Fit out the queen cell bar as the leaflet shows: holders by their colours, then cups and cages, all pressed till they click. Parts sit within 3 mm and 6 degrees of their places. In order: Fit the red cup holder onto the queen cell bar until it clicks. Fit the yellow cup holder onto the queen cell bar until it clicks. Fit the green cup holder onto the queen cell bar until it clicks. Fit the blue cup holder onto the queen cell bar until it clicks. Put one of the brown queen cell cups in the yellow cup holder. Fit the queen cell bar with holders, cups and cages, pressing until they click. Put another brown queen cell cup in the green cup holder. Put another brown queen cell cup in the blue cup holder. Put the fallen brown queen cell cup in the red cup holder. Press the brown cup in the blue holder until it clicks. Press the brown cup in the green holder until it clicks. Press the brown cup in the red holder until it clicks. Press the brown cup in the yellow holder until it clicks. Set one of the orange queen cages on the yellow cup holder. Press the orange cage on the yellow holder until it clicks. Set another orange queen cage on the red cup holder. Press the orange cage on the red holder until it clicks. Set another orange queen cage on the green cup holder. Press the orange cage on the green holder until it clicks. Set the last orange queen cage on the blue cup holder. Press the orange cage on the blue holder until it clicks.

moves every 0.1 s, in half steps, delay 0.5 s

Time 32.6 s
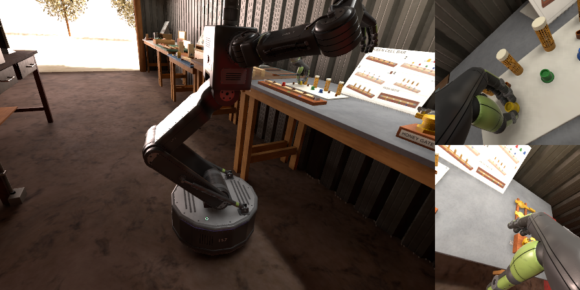C527 R622511473500600500598500520096t515488623i521606624m504606625r487607622l472604602e574500405 L637568619505600502407505463012t515468624i523442625m507440625r490460563l479460556e543516645

L402486486
L416490488
L441498490
L466504494
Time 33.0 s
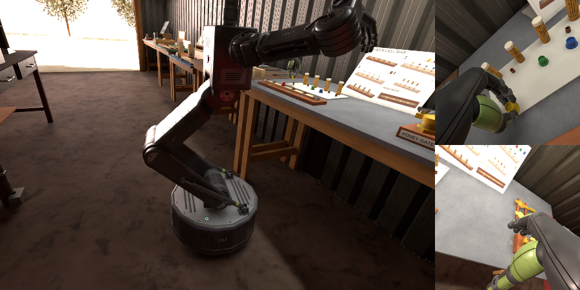C527 R621511473500600500598500520096t515488623i521606624m504606625r487607622l472604602e574500405 L618560617506600502407506463012t515468624i523442625m507440625r490460560l479460554e529514651

L484506497t501495499i500502500r500499500
Li500501500
Ll500500501
Lr500500501
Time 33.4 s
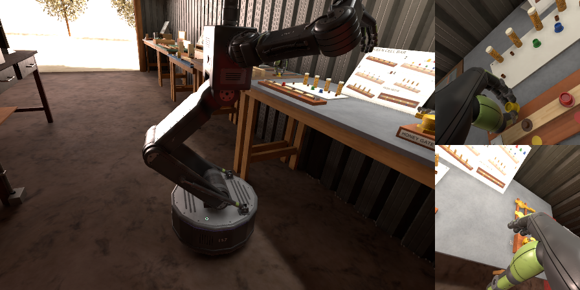C527 R621511473500600500598500520096t515488623i521606624m504606625r487607622l472604602e574500405 L597558614506600502407506463012t515468624i523442625m507440625r490459559l478459553e513515654

L500500500t500494498i500503499l501501501
L503512499497500501500t501488497i499506498m499506498
L506524496497500503500t501482494i498509497m499509496r500499499l501500499
L503526497t501482494m499510496r500499497l500499498
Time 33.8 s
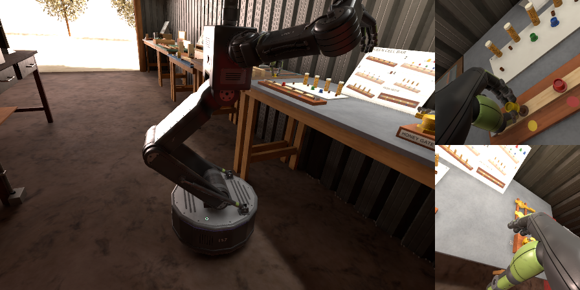C527 R621511473500600500598500520096t515488623i521606624m504606625r487607622l472604602e574500405 L593559613505600502407506463013t516468624i524442626m507440625r490459559l478459553e509516654

L501520498t501482494i498509497m499511496
L500514500r500499497l500499498
L500510500
L498510499t501481493
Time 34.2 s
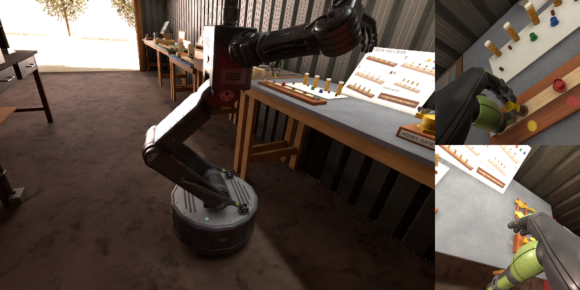C527 R621511473500600500598500520096t515488623i521606624m504606625r487607622l472604602e574500405 L593560613505600501407505463012t516468624i524442625m507440625r490459560l479460555e509516654

L498514499t501479492i498509496m500510495l500500499
L500520500t502477491i498511496m500511494
L499526502t502476490i498512495m500512494
L499532502
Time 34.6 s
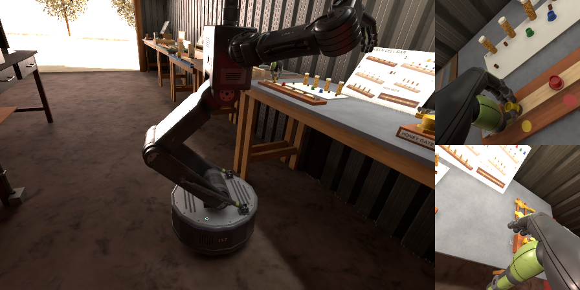C527 R621511473500600500598500520096t515488623i521606624m504606625r487607622l472604602e574500405 L594565613504600500407504463010t516467624i523443625m505441626r490458557l478459552e510517654

L499536502t502476491
L499528502497500501500
hold
L497516501
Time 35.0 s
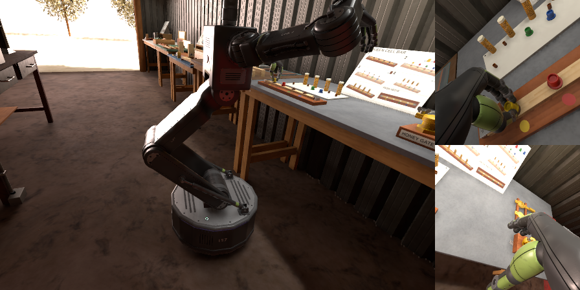C527 R621511473500600500598500520096t515488623i521606624m504606625r487607622l472604602e574500405 L594566613505600501407504463009t516466624i523443625m505442625r490457556l478458551e510517654

L497506501
L499498502e504492502
L499494502
L499494502
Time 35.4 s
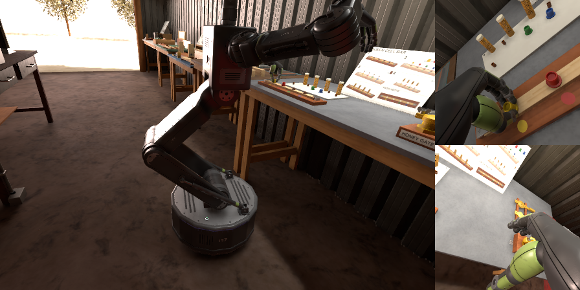C527 R621510473500600500598500521096t515488623i521606624m504606625r487607622l472604602e574500405 L594568613506600501407506463008t516467624i524446624m505443624r490457556l478458551e510518654

hold
hold
Lt500487496i499506498m501506498
Lt499500500i500501500m500501500
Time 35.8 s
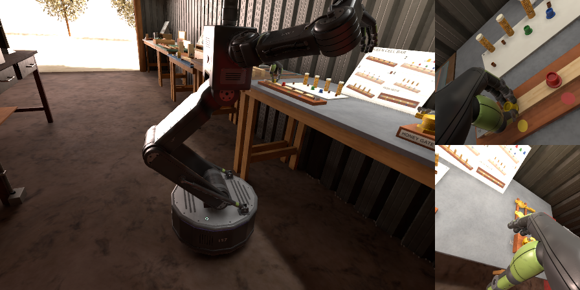C527 R621511473500600500598500520096t515488623i521606624m504606625r487607622l472604602e574499405 L594568613504600500407504463008t516467624i524445625m505442624r490457556l478458551e510517654

Lt500502500i500498500m500498500
Lt500503500i500496500m499496500
Lt500507500i500489500m500491500r500501502l500501501
L498498499t499507499i499488500r500502504l501503503
Lt499503500i499492500m501495500r500501503l501502505
Lt499500500i500498500m501498500r500501506
L501488498l500500502
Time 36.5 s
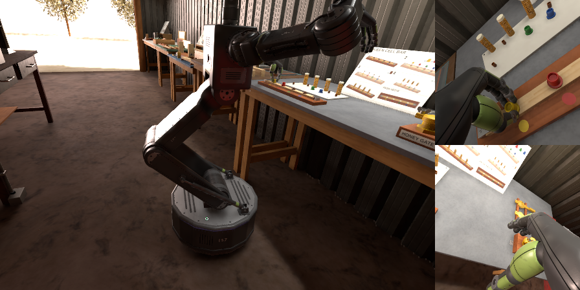C527 R621511473500600500598500520096t515488623i521606624m504606625r487607622l472604602e574499404 L594567613504600500407504463012t517469625i525444625m505441625r490457556l478458551e510517654

L501468498r500501505l500500502
L524462495502504501500r500500502
L566476487502510501500r500500502l500500502
Re499500502 L597488481500516500500e588488488
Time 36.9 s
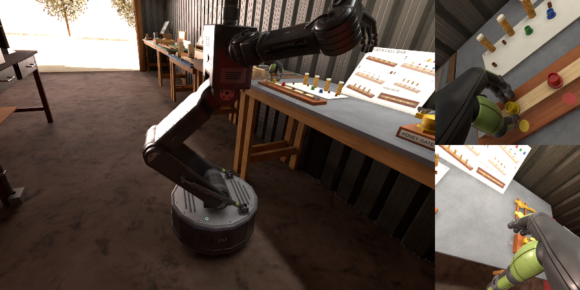C527 R621511473500600500598500520096t515488623i521606624m504606625r487607622l472604602e574499404 L593567613504600500407504463029t516476624i524432625m505433625r490459559l479461554e510517654

L607494479501516498500l501500502e590488482
L606494480501516498500e586492478
L606496480501516498500e586494472
L605498480501516498500
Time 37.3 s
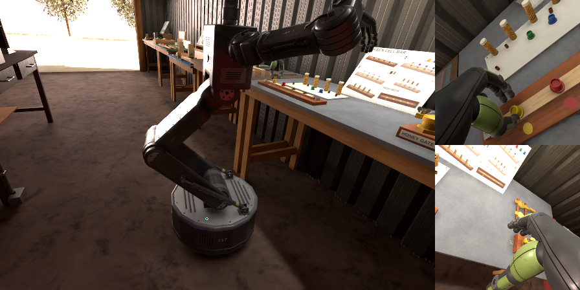C527 R621511473500600500598500520096t515488623i521606624m504606625r487607622l472604602e574499405 L596562613504600500407504464028t515475624i524432625m506432625r490460565l478461557e512516654

L605500480502516496500
L599502482502514496500
L588502483501512498500
L564508488501510498500
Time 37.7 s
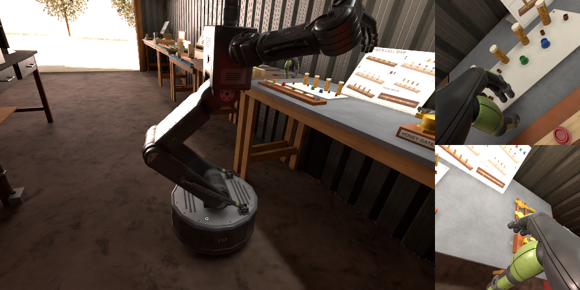C527 R622511473500600500598500520096t515488623i521606624m504606625r487607622l472604602e573499405 L618560608504600500403504476028t515475624i524432625m506432625r490460566l479461559e531513650

L535516493501506498500
L512516498501504498500
L502508501
hold
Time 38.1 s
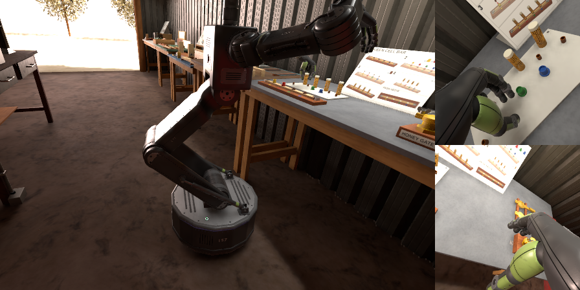C527 R622511473500600500598500520096t515488623i521606624m504606625r487607622l472604602e573499404 L641561604505600500401504487028t515475624i524432625m506432625r490460566l479461559e549513642

hold
L497514501
L497528503
L497532503
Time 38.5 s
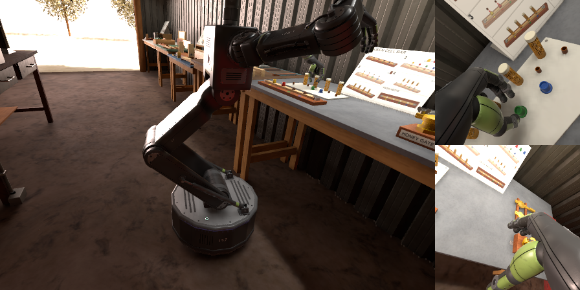C527 R622511473500600500598500520096t515488623i521606624m504606625r487607622l472604602e573499404 L650564601505600500400505493028t515475624i524432625m506432625r490460566l479461559e556515637

L497528503
L496520500
L498510499
L498504499
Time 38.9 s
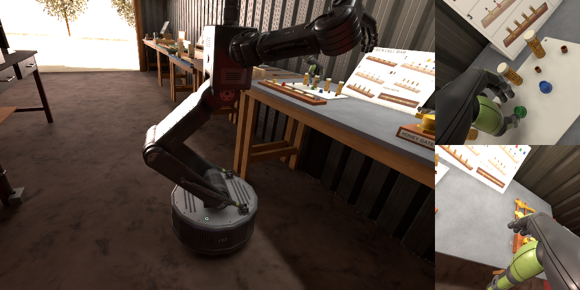C527 R622511473500600500598500520096t515488623i521606624m504606625r487607622l472604602e573499404 L651565602505600501400505493028t515475624i524432625m506432625r490460566l479461559e556516637

hold
hold
Lt500495500i499504500m501504500
hold
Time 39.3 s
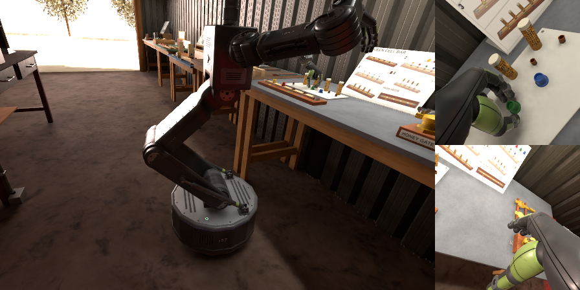C527 R622511473500600500598500520096t515488623i521606624m504606625r487607622l472604602e573499404 L650572602505600500400505493028t515475624i524432625m506432625r490460566l479461559e556518637

Lt499495500i500504500m500505500
Lt499496500i500504500m500505500
Lt500496500i500504500m500505500
Lt500496500i500504500m500505500
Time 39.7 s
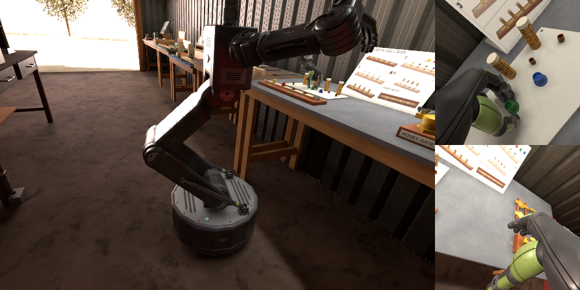C527 R622511473500600500598500520096t515488623i521606624m504606625r487607622l472604602e573499404 L650573602505600500400505493028t515475624i524432625m506432625r490460566l479461559e556519637

Lt500501500i500504500m499500500
Lt500498499i500499500m500501499
Lt501493498i500501499m500503498r500500498l500500499
Lt501493498m500503499r500500497l500500498
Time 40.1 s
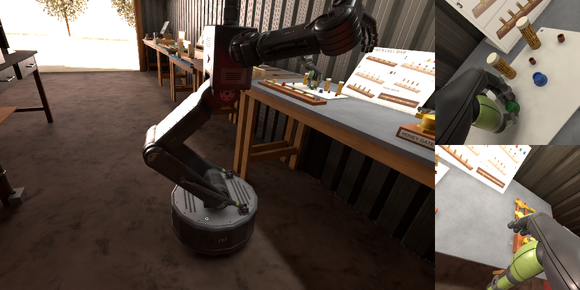C527 R622511473500600500598500520096t515488623i521606624m504606625r487607622l472604602e573499404 L650573602505600500400505493016t515469625i524438625m506438625r490460566l479461559e556519637

L497496501t500495499l500500497
L497480501r500500497
L494462498l500499498
L476452481r500499498
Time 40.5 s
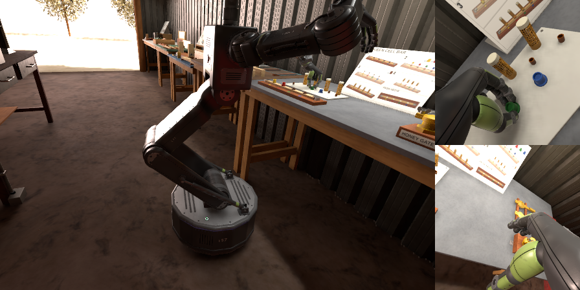C527 R622511473500600500598500520096t515488623i521606624m504606625r487607622l472604602e573499404 L650573602505600501400505493014t515468624i524440625m506439625r490460566l479461559e556519637

L451454462
L433466447
L425476442
L422482438t500495499r499500499l500500499e485482509
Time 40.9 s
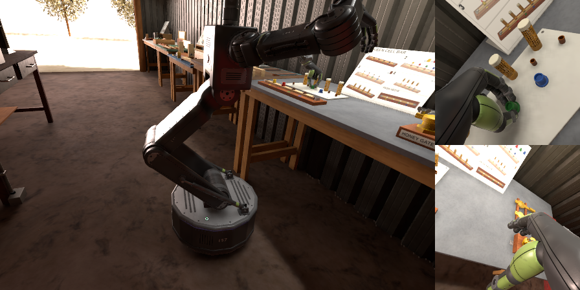C527 R622511473500600500598500520096t515488623i521606624m504606625r487607622l472604602e573499404 L650570602505600501400505493013t515467624i524440625m506439625r490460563l479461556e556518637

L420484437t500494499i499502500m500504499
L420486437r500499498
L424486439
L432488445l501499499
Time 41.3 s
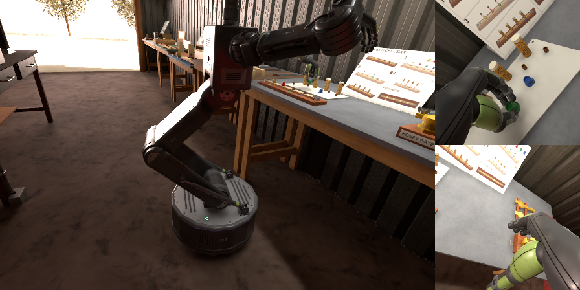C527 R621511473500600500598500520096t515488623i521606624m504606625r487607622l472604602e573499404 L639562593505600500400505493013t515467624i524440625m506439625r490459561l479460555e553514640

L443492456
L461500470
L477506483t500495498
L490504493t500496498i500501499m500503498
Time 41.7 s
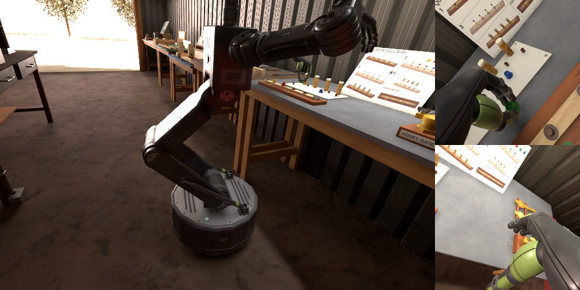C527 R622511473500600500598500520096t515488623i521606624m504606625r487607622l472604602e573499405 L622559579506600501400506493012t515467625i524440625m506439626r490458560l478460554e550511641

Lt500496499r500501501l500501501
Lm500503499
Li500501500
L497502501t500494498i500502500
